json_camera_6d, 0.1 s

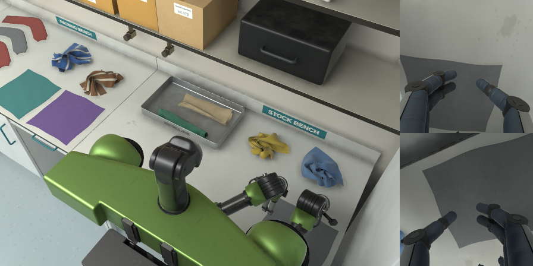R 413 333 1461, 1 64 77, -74 52 -42, 32, tips 0 -25 146, 12 24 147, -12 24 147. L 280 277 1515, 1 64 77, 59 -62 52, 32, tips 0 25 146, 12 -24 147, -12 -24 147. Base. Camera 1437, -1 -64 -77
{"right": {"position": [0.413, 0.333, 1.461], "rotation": [0.669, 0.570, -0.477, -0.743, 0.521, -0.420], "gripper": 0.032, "thumb": [0.000, -0.025, 0.146], "index": [0.012, 0.024, 0.147], "middle": [-0.012, 0.024, 0.147]}, "left": {"position": [0.280, 0.277, 1.515], "rotation": [-0.810, -0.447, 0.379, 0.586, -0.625, 0.516], "gripper": 0.032, "thumb": [0.000, 0.025, 0.146], "index": [0.012, -0.024, 0.147], "middle": [-0.012, -0.024, 0.147]}, "base": [0.000, 0.000, 0.000]}

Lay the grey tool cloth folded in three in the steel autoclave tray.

{"right": {"position": [0.413, 0.333, 1.462], "rotation": [0.669, 0.570, -0.477, -0.743, 0.520, -0.420], "gripper": 0.032, "thumb": [0.000, -0.025, 0.146], "index": [0.012, 0.024, 0.147], "middle": [-0.012, 0.024, 0.147]}, "left": {"position": [0.282, 0.282, 1.519], "rotation": [-0.810, -0.447, 0.378, 0.586, -0.625, 0.516], "gripper": 0.032, "thumb": [0.000, 0.025, 0.146], "index": [0.012, -0.024, 0.147], "middle": [-0.012, -0.024, 0.147]}, "base": [0.000, 0.000, 0.000]}
